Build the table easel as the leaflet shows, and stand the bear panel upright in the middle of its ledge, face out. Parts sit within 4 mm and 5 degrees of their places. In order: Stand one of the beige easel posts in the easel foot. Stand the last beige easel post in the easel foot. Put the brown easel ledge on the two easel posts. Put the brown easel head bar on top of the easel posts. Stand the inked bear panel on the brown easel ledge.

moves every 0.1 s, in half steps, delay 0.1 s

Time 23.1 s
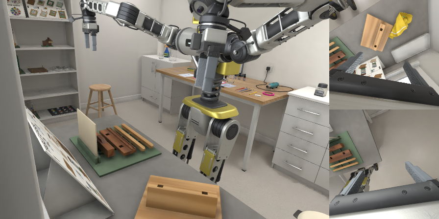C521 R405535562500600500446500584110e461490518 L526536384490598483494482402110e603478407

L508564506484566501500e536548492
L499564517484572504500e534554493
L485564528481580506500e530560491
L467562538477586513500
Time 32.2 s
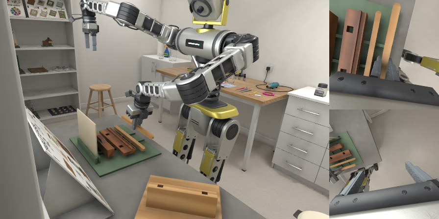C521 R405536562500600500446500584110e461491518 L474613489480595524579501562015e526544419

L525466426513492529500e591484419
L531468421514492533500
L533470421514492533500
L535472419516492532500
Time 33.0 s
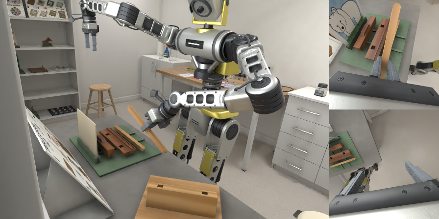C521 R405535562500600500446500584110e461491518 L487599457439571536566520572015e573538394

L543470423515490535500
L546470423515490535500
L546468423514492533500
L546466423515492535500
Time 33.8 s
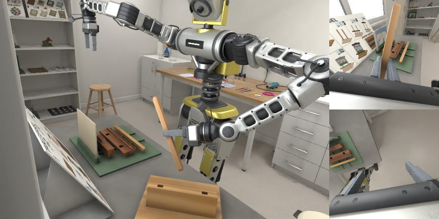C521 R405535562500600500446500584110e461491518 L507586424410523537543530585015e609524398

L554466426515492535500
L556466428515492535500
L559468428515490535500
L561470428515490535500
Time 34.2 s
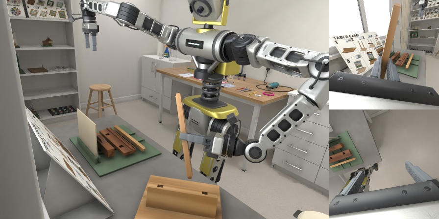C521 R405535562500600500446500584110e461491518 L519579408405496532530530591015e613523400

L561472431513492532500
L551484443510494523500
L536496459506498513500
L517502480
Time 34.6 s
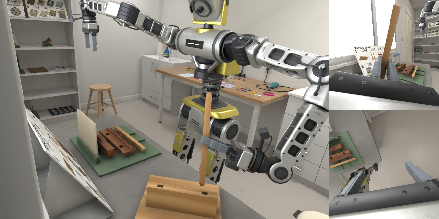C521 R405535562500600500446500584110e461491518 L532573393407473525518526595015e611525400

hold
hold
hold
hold
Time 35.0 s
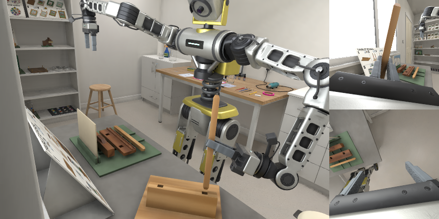C521 R405536562500600500446500584110e461491518 L534574391408471525518525595015e610526399

hold
L499500499
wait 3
L499508499499498501500
L499518496
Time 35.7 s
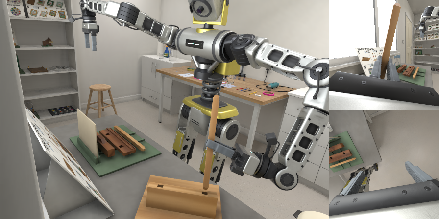C521 R405536562500600500446500584110e461491518 L534574390408471525518525595015e610526399

L499522493500498500500
L497522494
L497526494
L499530493
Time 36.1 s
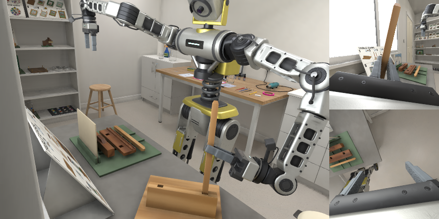C521 R405535562500600500446500584110e461491518 L534578389408470524516526595015e607529398

L499538490
L498542489
L499534490
L499524493
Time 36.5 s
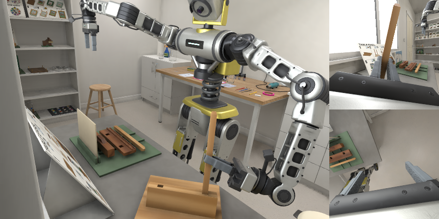C521 R405536562500600500446500584110e461491518 L534586387408470524516526595015e602536398

L499514496
hold
hold
hold
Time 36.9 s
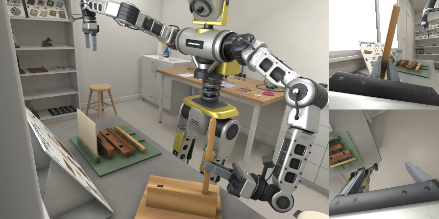C521 R405536562500600500446500584110e461491518 L534589386408470524516526595015e600539398

L499502499500500500521
hold
hold
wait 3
L524504494
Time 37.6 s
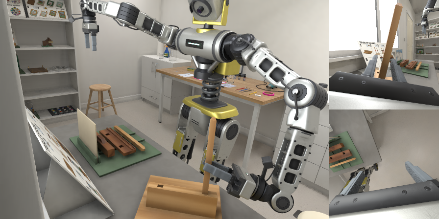C521 R405536562500600500446500584110e461491518 L533589386408470524516526595036e599540398

L549508491
L563512494499500499500
L558514504499502496500
L530518535496504490500e510486499
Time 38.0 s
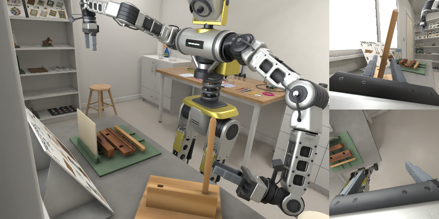C521 R405535562500600500446500584110e461491518 L542591385407471524516526595036e601540399

L497522565492506483500
L468522586491510476500
L455522596489512470500
L445520597487514468500
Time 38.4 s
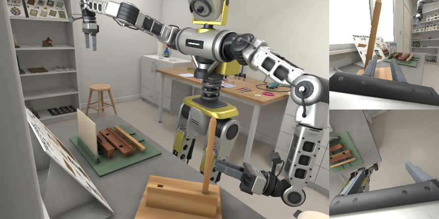C521 R405536562500600500446500584110e461490517 L543595397406483529524528593036e605535399

L441518592487514468500
L436518590489512467500
L434518588487512465500
L434516585486514467500
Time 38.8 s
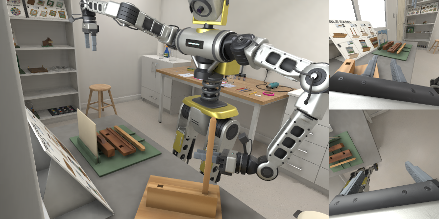C521 R405536562500600500446500584110e461490517 L530599417408508538539528588036e609528399

L432516583487514468494
L430514583489512467500
L430514580489512467500
L431514579487512465500
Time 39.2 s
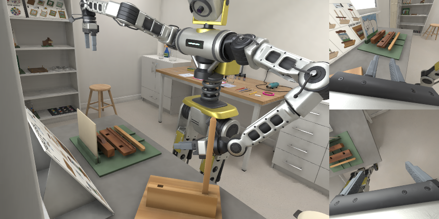C521 R405535562500600500446500584110e461490517 L516603436417533545553525581030e605529398

L430514577486512467500
L431512576487512468500
L430512575489512467500
L427512572489512467500
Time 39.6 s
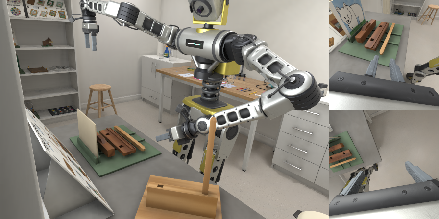C521 R405535562500600500446500584110e461490517 L500605453432556547566518573030e589536394

L426514570486512467500
L426514567486512467500
L425512566489512470500
L422514563491510478500
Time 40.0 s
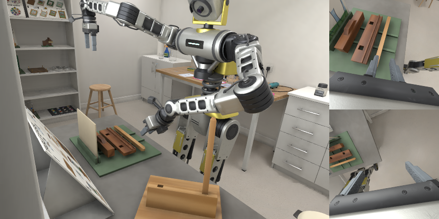C521 R405535562500600500446500584110e461490517 L484608468453575547575506566030e558539397

L422516560495506486500
L438520545
L458522531
L480516513
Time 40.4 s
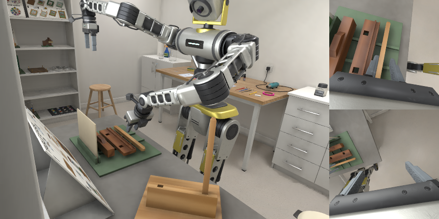C521 R404536562500600500446500584110e461490517 L469612481465582546579499562030e535540408

hold
hold
hold
L500500500
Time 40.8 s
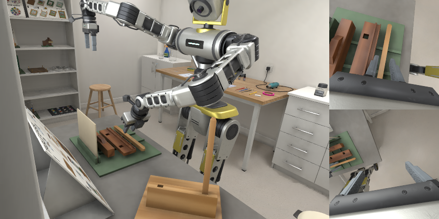C521 R405535562500600500446500584110e461490517 L466614482464582545579500562030e533542411

L499502501
L497514503
L496528504499500499500
L496536504
L495536507
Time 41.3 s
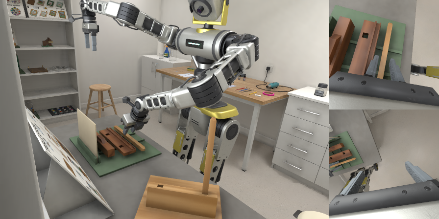C521 R405535562500600500446500584110e461490517 L466617483465582545579500562030e533543412

L495534507
L496528504e492510512
L497516503
hold
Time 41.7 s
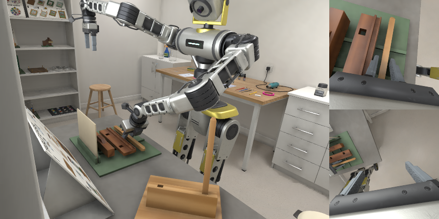C521 R405536562500600500446500584110e461491517 L465624484465582545579500562030e531547415

L500500500
L500500500500500500477
hold
hold
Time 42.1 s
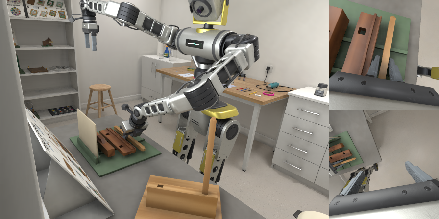C521 R405535562500600500446500584110e461491518 L464625484465582545579500562015e531547416

hold
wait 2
L500478500
L500454500
L500446500
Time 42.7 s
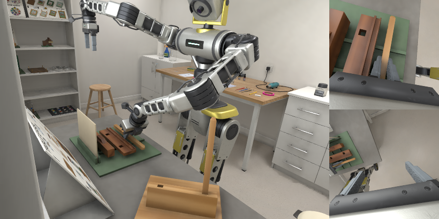C521 R405536562500600500446500584110e461491518 L464622484465582545579500562015e531546415

L500452500
L500472500
L500490500
hold
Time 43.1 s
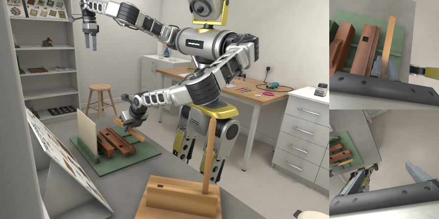C521 R405536562500600500446500584110e461491518 L464614484465582545579500562015e531541412

hold
L506484486500496497500
L511470474502490493500
L514466462503482486500
L517472460505476479500
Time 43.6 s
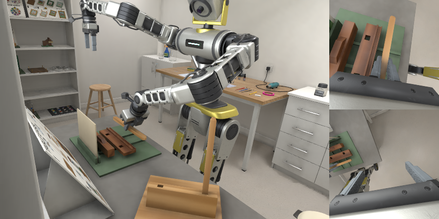C521 R405536562500600500446500584110e461491518 L466610481465583544576498565015e533539410

L519474458507472478500
L519476458507472478500e519476480
L519478458505472476500e518474481
L519478458505472476500e519478482
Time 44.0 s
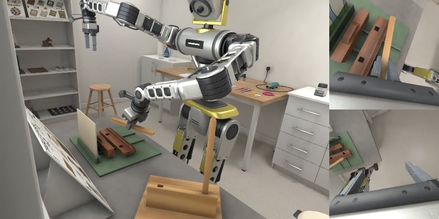C521 R405535562500600500446500584110e461490518 L470605472470586541561484578015e538535405

L520478457507472475500e524480481
L519478456505472476500
L520480457505472476500
L520480457507472478500
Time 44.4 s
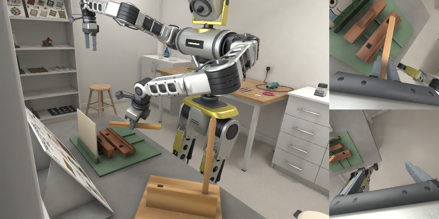C521 R405535562500600500446500584110e461490517 L474600463477589539538471588015e542530401

L520478457507472478500
L520478457505472476500
L520480457505472476500
L520482457505472476500
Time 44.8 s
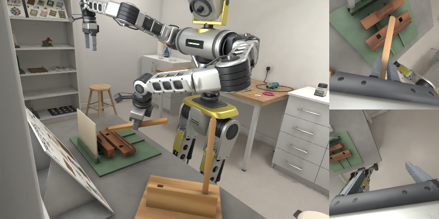C521 R405535562500600500446500584110e461490517 L478595454484591539513462592015e548527398

L520482457505472476500
L520480457505472476500
L520480457507472478500
L522480456507472478500
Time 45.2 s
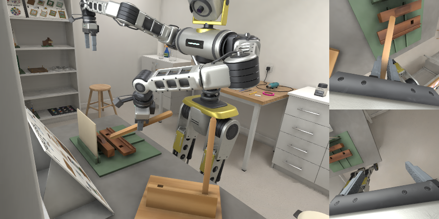C521 R405536562500600500446500584110e461490517 L483591444492591541486458590015e552524395

L522480456505472476500
L522482459505472476500
L522482459505472476500
L522482459505472476500
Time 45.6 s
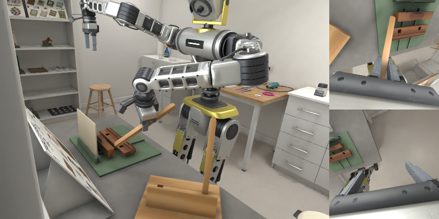C521 R405536562500600500446500584110e461490517 L488587435498590544460459582015e557522394

L520482457505472476500
L520482457505472476500
L520482457505472476500
L520482457507472478500e513486496
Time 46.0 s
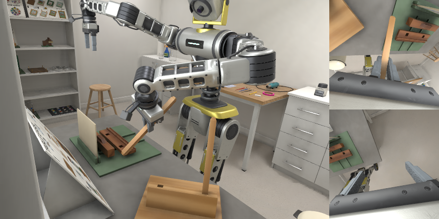C521 R405536562500600500446500584110e461490517 L492583426504588548437465569015e560520393

L522484459507472478500
L520484457505472476500
L520484457505472476500
L520484457505472476500
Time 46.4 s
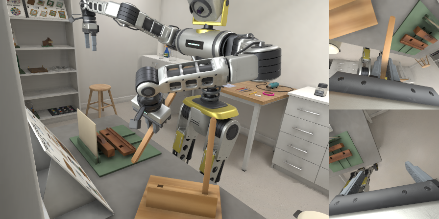C521 R405535562500600500446500584110e461491518 L497579416508584553419475552015e563518392

L522486456505472476500
L522488456507472478500
L522490456507472478500
L519492456505474479500
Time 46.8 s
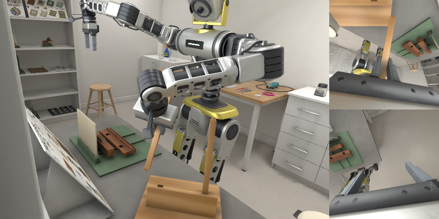C521 R405535562500600500446500584110e461491518 L501576407510580559406488532015e564517392

L518502457504480483500
L513510464503488489500
L508510479
L502504493499500499500
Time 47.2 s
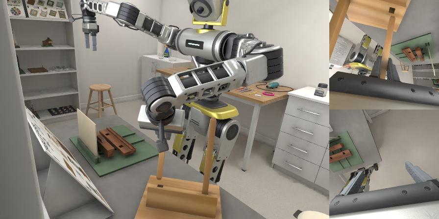C521 R405535562500600500446500584110e461491518 L505576398511576564401500517015e563518392

hold
hold
L500510497
L500520494
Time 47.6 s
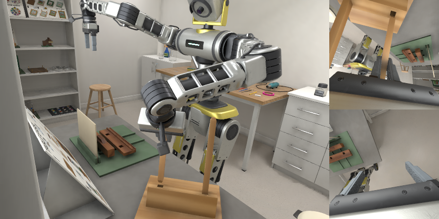C521 R405536562500600500446500584110e461491518 L505576397511577563401500517015e563518392

L500522494499500499500
L499522493
L499524493
L498530491
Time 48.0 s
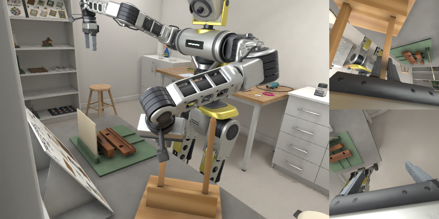C521 R405535562500600500446500584110e461491518 L505581396512577563402501517015e561520393

L498538489
L498542489
L499536490
L499524493499500501500
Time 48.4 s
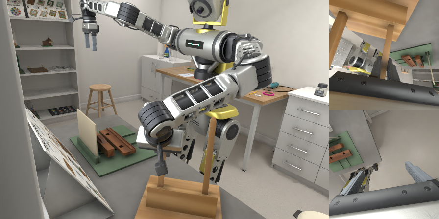C521 R405536562500600500446500584110e461491518 L505589393512577563401501517015e557525394

L499512496
hold
hold
hold
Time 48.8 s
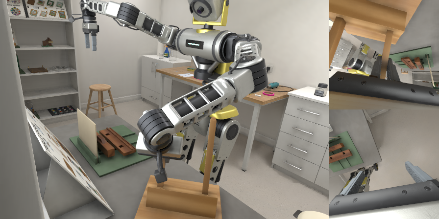C521 R405535562500600500446500584110e461491518 L505591393512577563401501517015e556526394

L500504497499500501521
hold
L500502500
L500500500500500500500
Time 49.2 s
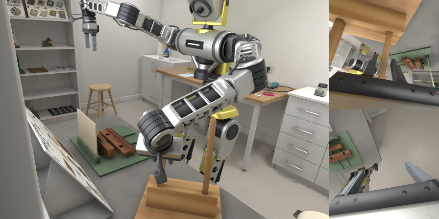C521 R405536562500600500446500584110e461491518 L505592393511577563401500517036e556526394

L500498500
hold
hold
hold
L497488481
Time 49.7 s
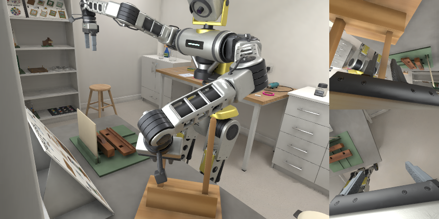C521 R405535562500600500446500584110e461491518 L505592393511577563401501517036e557526394

L492474464
L482466460499498501500
L470464467497492503500
L446464495495484507500
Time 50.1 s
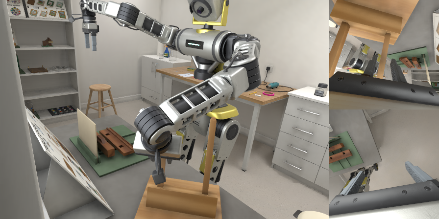C521 R405535562500600500446500584110e461491518 L503587387511577563401500516036e551526396

L424468523497478511500
L420480552501474510500
L427496572504468507500e522488488
L439508585507466502500
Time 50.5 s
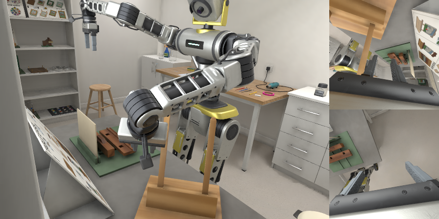C521 R405536562500600500446500584110e461491518 L489581391496579562400494502036e549523397

L451516591509468498539
L455520593507468493500
L456522594505468490500
L457526593502470490500
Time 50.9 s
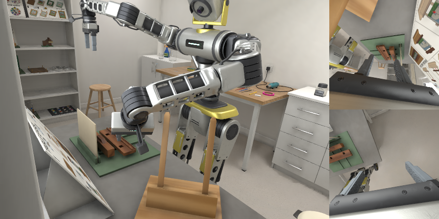C521 R405536562500600500446500584110e461491518 L477584409482576563403496477069e553523395

L462528592496470490500
L468534589492470488500
L476542587489472491500
L488554582486474491500
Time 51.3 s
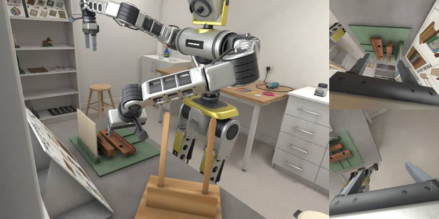C521 R405535562500600500446500584110e461491518 L468590429475579556410503456075e550522396

L501564575485478492500
L511572566486482494500
L520574558487486495500
L519562542489492497500
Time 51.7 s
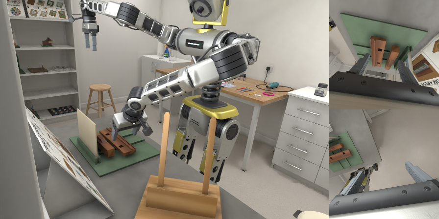C521 R405536562500600500446500584110e461491518 L468603446472586543419502442075e542520400

L516544526493496498500
L509524513
hold
hold
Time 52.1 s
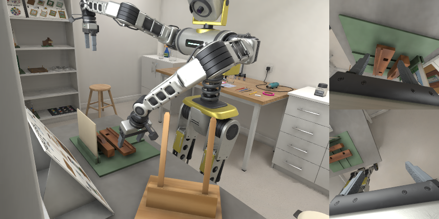C521 R405536562500600500446500584110e461491518 L471613452471588537421500438075e535519404

hold
L497516500
L494532503
L494538505
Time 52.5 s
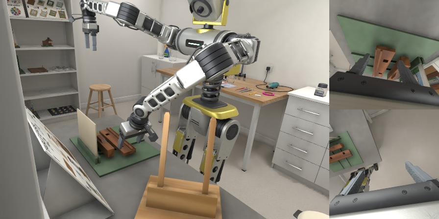C521 R405535562500600500446500584110e461491518 L471616452471588537421500438075e535520404

L494536505
L496534504
L498528504
L500516503
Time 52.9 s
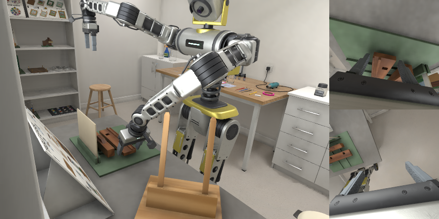C521 R405535562500600500446500584110e461491518 L470624454471588537421500438075e533527406

hold
hold
L499500499500500500470
hold
hold
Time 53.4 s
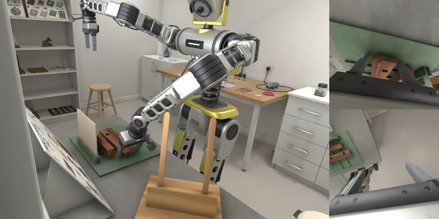C521 R405535562500600500446500584110e461491518 L470625454471588537421500438067e532528407

hold
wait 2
L500488500
L500472500
L499456501
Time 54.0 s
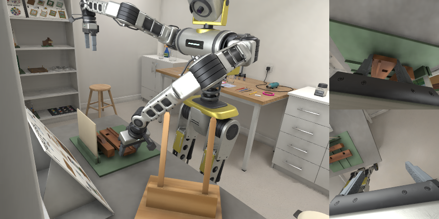C521 R405536562500600500446500584110e461491518 L470624454472589537421500438056e532527407

L501448501
L501454501
L500468500
L500484500e501480499
